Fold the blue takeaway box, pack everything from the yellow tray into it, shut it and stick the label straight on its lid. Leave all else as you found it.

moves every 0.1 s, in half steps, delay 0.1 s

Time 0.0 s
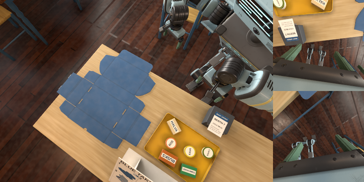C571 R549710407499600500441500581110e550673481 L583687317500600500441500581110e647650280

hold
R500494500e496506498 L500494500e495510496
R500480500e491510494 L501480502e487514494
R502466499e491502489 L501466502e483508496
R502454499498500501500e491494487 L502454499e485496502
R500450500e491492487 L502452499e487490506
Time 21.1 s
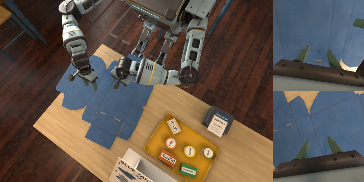C571 R429728341500594467415517549060e406675432 L471729342476597497419482556060e559684334

R598502572516500492500 L504496369487498509500e518494495
R599500570515500490500 L505496371487500509500e512492497
R599500570515498490500 L504496372487500509500
R600500571513498491500 L503496370487500509500
R596506569513500491500 L503500375487500506500
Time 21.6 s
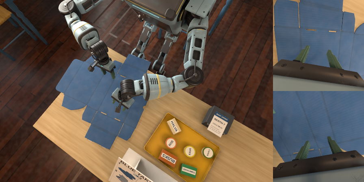C571 R455728359507597479416517551060e405675432 L472728307469594486420483558060e563681333

R580526558512500492500 L502522392487498506500
R560546542510500494500e515524486 L502544418490498506500
R534544523 L501546454495500503500
R513528509 L498528485
R501512502 L497512502
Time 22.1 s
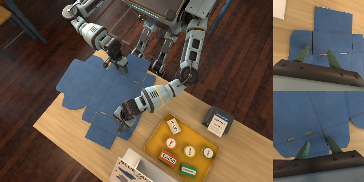C571 R472735370511598486417517553060e408680429 L472735285465591479421484559060e558684334

hold
hold
hold
R490508506 L509506511503500498500e513496499
R479506511 L520506520508500497500e523496495
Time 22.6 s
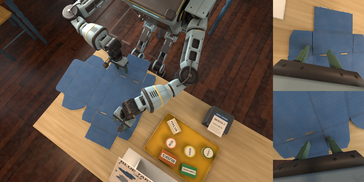C571 R472736370511598486417517553060e409681429 L472735285465591478421484559060e558685334

R470506512 L528506525510498496500
R467506512 L528508529508500495500
R458506512 L536508538510500494500
R448506515 L544508550515500493500
R442508513 L547508558516498492500
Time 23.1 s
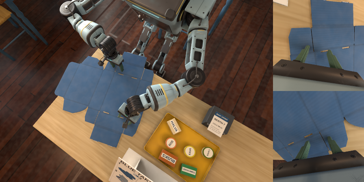C571 R464735374512598486417517553060e404680435 L481735293469594484420484558060e566684333

R442508509 L544510562515498490500
R440508503 L543510563517500489500e539498499
R441508497 L540510562518500491500e535496499
R445508492 L538510563518500491500
R446508487 L535510566518500491500
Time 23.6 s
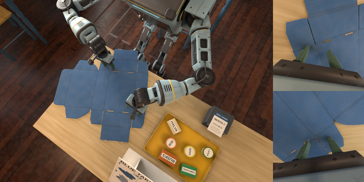C571 R449735376512598487417517553060e398680444 L492735308477597495419483556060e578684332

R446508482 L532510565516500492500
R447506477 L529510564515498493500
R450506470e498494501 L524510563511498495500
R452506466 L520510565
R455506462497500502500 L518510565
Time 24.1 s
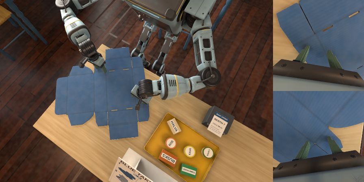C571 R437735371512598487417517553060e397679447 L500735324483598503418484555060e585685333

R459506458494498502500 L515510564
R461506454492498503500 L511510562e517502504
R462506451490500506500 L505510561
R466506446488500508500 L502510558
R471504443487500506500 L499510558
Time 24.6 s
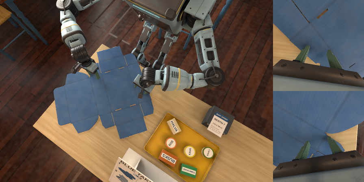C571 R426735360508598482416516552060e399679443 L504735339483598503418484555060e590685333

R474504436485500507500 L495510555
R477504434485498507500e518498472 L490510551
R484504441487498506500 L489508545
R488502451489500505500 L489508538
R491504460490500504500 L489508528
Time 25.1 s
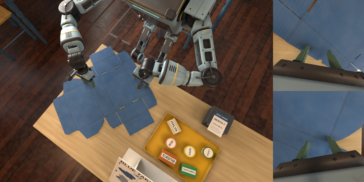C571 R420735345502596473415516550060e403678436 L503736351483599503418484555060e587687333

R494504473491500501500 L491508520
R496502486 L493508512
R498504494
hold
hold
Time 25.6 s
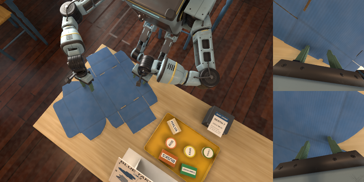C571 R419735341500595469415516550060e405679433 L502736354483599504418484554060e585687333

R505474518503498498500 L503478475
R512450542508498495500 L508452445
R522454571513500491500 L513452413e531464497
R528484592517500489500 L518482398
R525522584515500490500e472504546 L517518401
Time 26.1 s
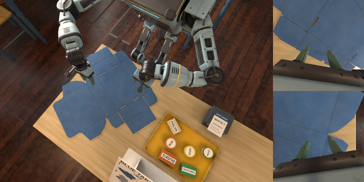C571 R423728351504597476416517551060e402676437 L504728341483598505418483554060e588683333

R518546562513500491500 L514544422
R510544534 L507544455
R503528512 L502528485
R502512503 L500512500
R501508502
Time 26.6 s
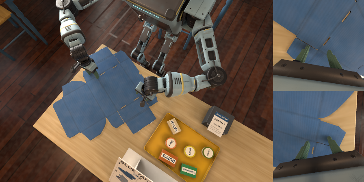C571 R426736362509598482416517552060e398678445 L506736327483598505418482554059e592685334

L500508500500500500500
hold
R500506500 L499508503
R494506494 L500508512
R486504490497500499500 L501506523
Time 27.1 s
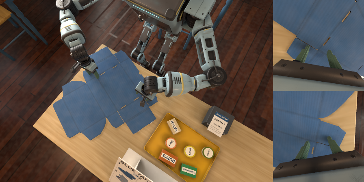C571 R426736362509598483416517552060e398679445 L506736328483598504418483554060e592685334

R481504486496500500500 L501506531
R482504483497500502500 L500508533
R479504475495500503500 L499508543
R477504467490500504500 L500508552
R476506463490500504500 L498508553
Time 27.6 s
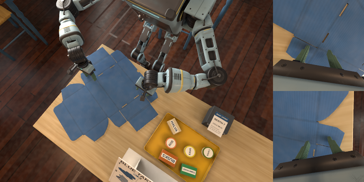C571 R421735358507598480416516552060e399679443 L506735336483598504418484555060e592685334

R479504459490500504500 L497508552
R481504455490500504500 L496508550
R484504453489500505500e513498480 L495508548e494502499
R490504459490500504500 L494508542
R492504465492498503500 L494508535
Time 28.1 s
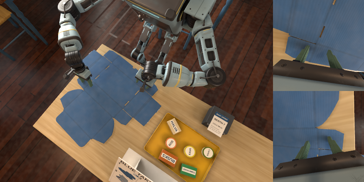C571 R416735347502596473415516551060e402679438 L506736347483598504418484555060e591686334

R493504471492498503500 L494508528
R496504479 L495508522
hold
R500504496
hold
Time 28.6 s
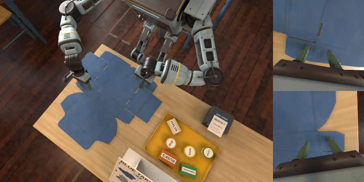C571 R415735342501595470415516550060e404679435 L505736352483598504418484555060e590686334

hold
R506466513502500499500 L504472502503500501500
R516434532504502500500 L515442498503502498500
R529440564506504498500e472466537 L538438481498504494500
R542474592512504497500e467476549 L561460466498506489500
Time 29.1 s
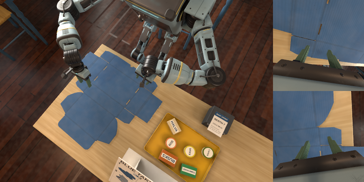C571 R418727347500596471415516551060e402676437 L507728351484599505418484555060e590684333

R547492603515504498500 L572476456498508485500
R547494603517504496500 L571482455498510485500
R545496604517504496500 L544490472499506491500
R546496606517504496500 L516498492
R548496605517504496500e482492542
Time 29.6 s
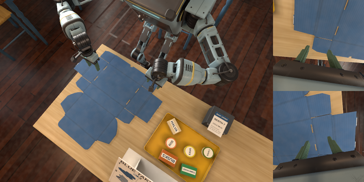C571 R430724373502599483418511556060e395672450 L523723342494600504421493560060e601678335

R547496603517504496500e484490539
R548496605517504496500e488492534
R544496598515504498500
R527496561511504498500
R510500522
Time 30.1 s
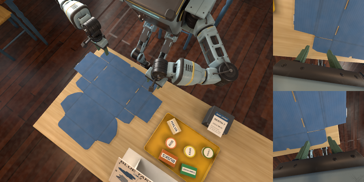C571 R443723399504600495420506560060e391671460 L523723342495600504421494560060e602678335

R502500503
hold
hold
hold
hold
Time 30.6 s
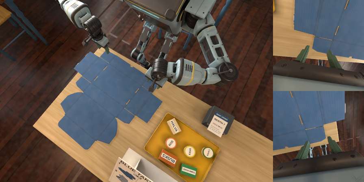C571 R443723400505600497421506561060e391671460 L523723342495600503421494560060e602678335

hold
hold
R494538494 L498538501e501508502
R489570490500498500500 L499572503
R492570491 L499572503499498498500
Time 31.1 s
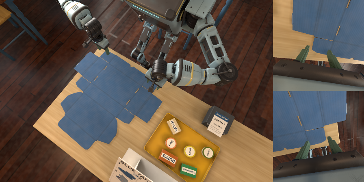C571 R442728400505600497421506561060e391672460 L523728342495600504421494560060e602679335

R498550497 L498550501
R502532499 L498530501500500500500
R502520499 L499520503
R502512499 L498512501
hold
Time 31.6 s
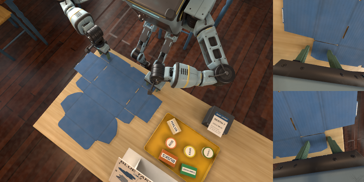C571 R442737399504600497420505560060e392678460 L522737342496600503420495560060e601684336

hold
R508508495 L493508507
R514504489 L486506511
R517502486 L481504515
R516500488499500498500 L483502514502500503500
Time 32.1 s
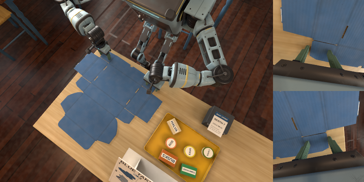C571 R443737398503600498420504560061e392678458 L521737343497600502420496560061e600684335

R512490492503500505500 L484492512498500497500
R513480491509498513500 L483480514491500489500
R516474488512498519500e524472437 L481472515486500483500
R519472485513498520500 L479472516485502481500
R521474484512498519500 L479476518486502483500e430468488
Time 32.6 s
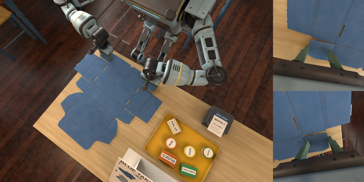C571 R444733397489599508421487560063e395675449 L520733344510599492420513559062e591682333

R520480487509498513500 L479484516491502487500e446462490
R505496497497498495500 L494498506503500505500e502482499
R491514508485498476500 L510514494518500524500
R484524512478500469500 L514526489522500531500
R486528511477500472500 L514528489521500529500
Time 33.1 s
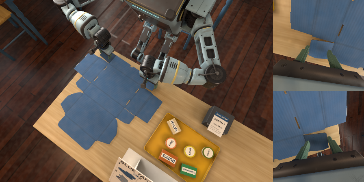C571 R444732397490599508421487559060e397672445 L520732344510599493421513559060e587677332

R494526506483500477500 L507526493515500524500
R502520499488500484500 L500520500511500517500
R511510491495500492500 L488510508
R517500486 L483500514
R516486488 L484486512
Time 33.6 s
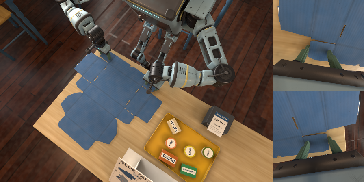C571 R443737398504600497420505560061e392678458 L521737344496600503420495560061e600681335

R520474487 L481474515
R529462482 L474462522
R536456475497498495500 L463456528503502505500
R546460468494498490507e512480466 L454460536508502509507
R555470463488498484500 L448472541512502516500
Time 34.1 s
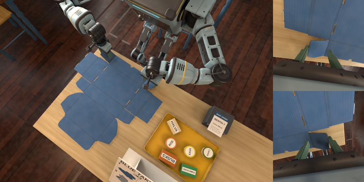C571 R448727394503600498420503560061e394674453 L516727347497600502420497560061e595678333

R550478463485500481500 L450478537515500519500
R551480465484500475500 L448482538518500524500
R551490465482500471500 L448490538521500529500
R549498466479500471500 L452494533522500531500
R544504469478500469500 L459502529522500531500
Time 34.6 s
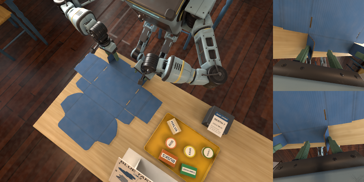C571 R461722384523596483423529557060e396676449 L503722357476596518424471558060e590681333

R536512475477500467500 L466512524522500531500
R528522480479500471500 L472524520520500528500
R521532484482500476500e496538531 L478534514517500523500
R514536489 L487536509510500515500
R506534494497500495500 L493532504
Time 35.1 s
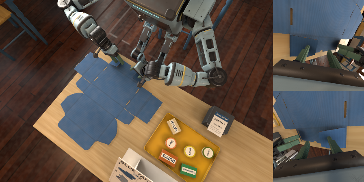C571 R469728378545583466434556549060e395687455 L495728363455583534434444550060e595690336

R503520498 L497520502
hold
L498510501
hold
R500502500 L498504501
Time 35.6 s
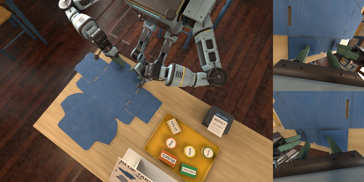C571 R470730378546582465434557549060e395689456 L495730363454582534435443550059e596692337

R497478502504500502500 L502480499500500496500
R489452509507500507500 L508452495496500493500
R476438518511500517500 L524438485489500486500
R463442528515500524500 L539440475483500477500
R453448535520500528500 L547446465480500472500e494440487
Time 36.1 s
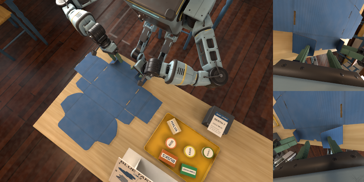C571 R466720381539587471430549552060e394683454 L498720361461587529430451553060e595687335

R442456532521500529500 L547454455481500470500
R417470508520500528500 L533470425482500471500
R393488478518500524500 L513488394483500477500
R387502453515500519500e504478488 L493504378486500483500
R393510440511500514500e507484481 L479512378490500485500
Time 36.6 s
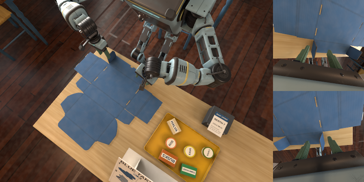C571 R445712382517598487422522559060e394671453 L506712341482597513422478559060e591676332

R400518429508500512500e515494467 L465520385490500488500
R407526422505500511500e522502453 L453524390492500491500
R411528417504500510500e528504447 L450530392493500493500
R414528417503500508500e533506441 L450530392493500493500
R424526425503500508500e536500441 L456526405491500494500
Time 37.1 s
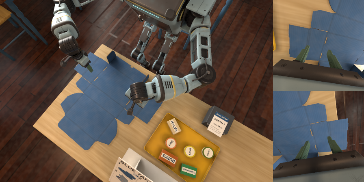C571 R419718363509599494420511560060e398669443 L495718311492599507421489560060e574674331

R432524434503500508500 L461522416492498495500
R444516446502500506500 L470518431495498496500
R469510470 L481510460496500498500
R489506490
hold
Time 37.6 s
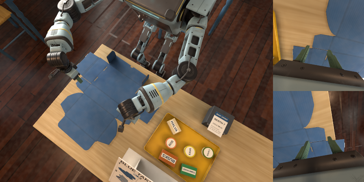C571 R405722351506600497420506560060e407670430 L487723294496600504420494560060e553673334

hold
R500500500
hold
R500526500 L498526497
R503562501 L494562494
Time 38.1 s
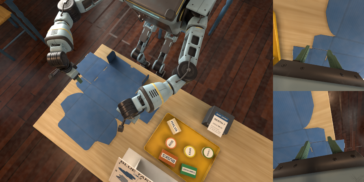C571 R405723351505600496420506560060e407670430 L487723294495600504420494560060e553673334

R503574501 L494574494
R501556497 L496558498e493520504
R502536499 L498536501
R503524501 L498522501
R502514499 L498512501
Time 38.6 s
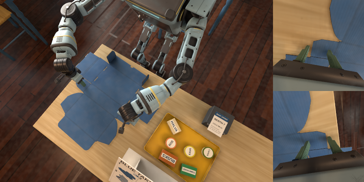C571 R406737351505600497420506560060e408677429 L486737293495600504420494560060e551679336

hold
L498508501
hold
hold
R506504498 L494506502
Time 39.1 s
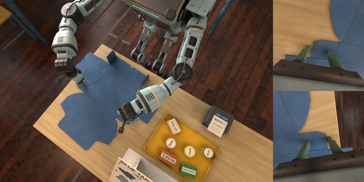C571 R406738351504600497420505560060e408678429 L486738293496600503420495560060e550679336

R513502499 L487504506
R518502495 L484502508
R515500493 L482502509
R513492491503500505500 L485494507496500498500
R513482491509500513500 L485482510491500489500
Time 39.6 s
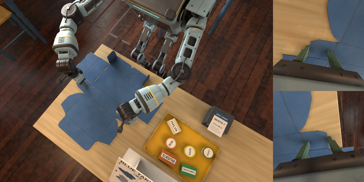C571 R408738351503600498420504560061e408678429 L484738294497600503420496559061e549679336

R517474489514498517500 L483472514486500483500
R519472488516498521500e541468460 L481470515484502479500
R520474487514498522500 L477474517485502481500
R522476486512498519500 L477478517486500483500
R511492495502498503500 L488494508498500497500
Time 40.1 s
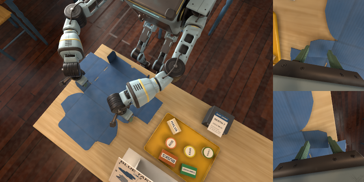C571 R409731350483598512422479559062e416671420 L483731295517598487421521558061e541674339

R493508507489498483500 L507510496512502516500
R484524512482498471500 L516524488521502529500
R483528511479500471500 L517528486521500529500
R491526508482500476500 L511526491518498524500
R498520504488500481500 L502522499512500519500
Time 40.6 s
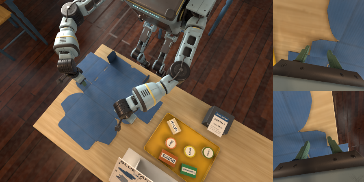C571 R407735352498600501420498560060e410674427 L485735293502600499420502560060e547677337

R507512493494500490500 L492514505506500510500
R516504488 L483504511
R519490488 L483490514
R517478489 L484478512
R525464484 L477466517
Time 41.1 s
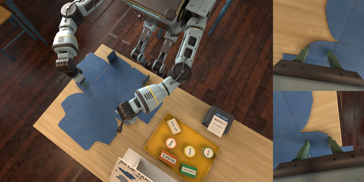C571 R408735351503600497420504560062e408677429 L483735294496600503420495559061e549679336

R534456478 L468456525
R544456472496498493500 L458456531504502507500
R552464467492498488500e514482481 L450464537509502511500e481482507
R553476464489498483500 L447476539512500516500e486490504
R550480463483500477500 L447482539517500523500
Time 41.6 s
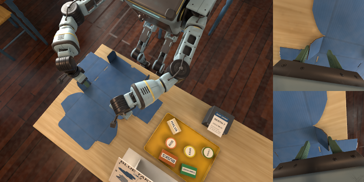C571 R417724344508600494420510560060e412672425 L475724300492600506420490560060e545674337

R551486465480500472500 L450486537520500528500
R549492466478500469500 L452494536522500531500
R543500468478498469500 L454504532523500533500
R537508472478500469500 L462510526522500531500
R531520478479500471500 L471520521521500529500
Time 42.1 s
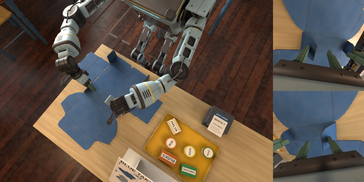C571 R429722335532592476426540554060e412676425 L462723310467591524427459555060e545678338

R523532483481500474500 L476530515519500526500
R516536488488500481500e500532512 L483538511512500516500
R509536492 L490538506504500507500
R505524497 L495524503
R502512499 L498512501
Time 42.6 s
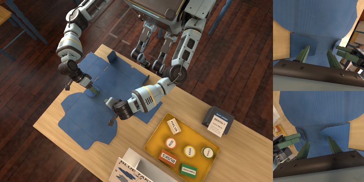C571 R434730332546582466434557549060e412686427 L458730313454582534435442549059e546686339

hold
hold
R497476502502500503500 L503480498498500497500
R489448509505500508500 L510452494496500493500
R474434519511500517500 L525434484490500485500
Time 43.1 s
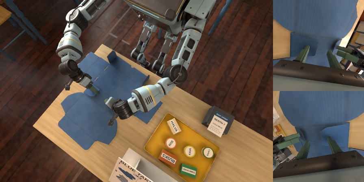C571 R433727332545583467433556549060e412685427 L458727313455583533434444550060e546686339

R463442528517500523500 L539438475485500476500
R453448535520500528500 L547444465480500472500e505438492
R447456543522500531500 L557454463479500471500
R445472571522500531500 L583472471478500469500
R446492598521500529500e453472556 L610492479479500471500
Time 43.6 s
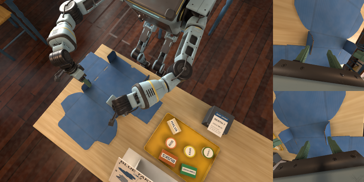C571 R422713341524595482423530557060e409671427 L470713305475595518424469557060e548672336

R451510612517500523500e442486577 L623508488483500477500
R461522613512500516500e445500585 L619520497489500483500
R466532614511500510500e449510592 L616530504494500487500
R469536615508500505500 L616536507496500493500
R472536613505500504500 L616536507497500495500e610512505
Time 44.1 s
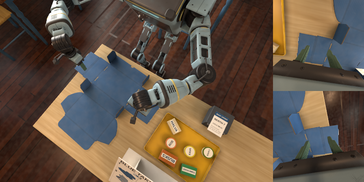C571 R411717371507600494420510560060e396669447 L502717303492600505420490559060e573673331

R476532603505500504500 L607532508498500494500
R485522566504500502500 L565520506500500496500
R495510525 L524510501
hold
hold
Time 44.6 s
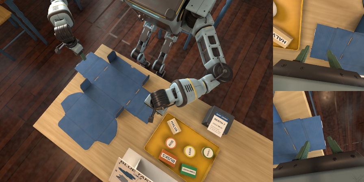C571 R407722389504600496420506560060e390671466 L521723304495600503420494559060e594675333

hold
hold
hold
L499500503
hold
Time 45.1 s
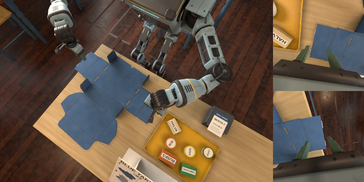C571 R407722389505600496420506560060e390672466 L520723304495600504420494559060e593675333

L500498500
hold
hold
R506540501497500495500 L503538501500502500500
R510576501494502490500 L504572500
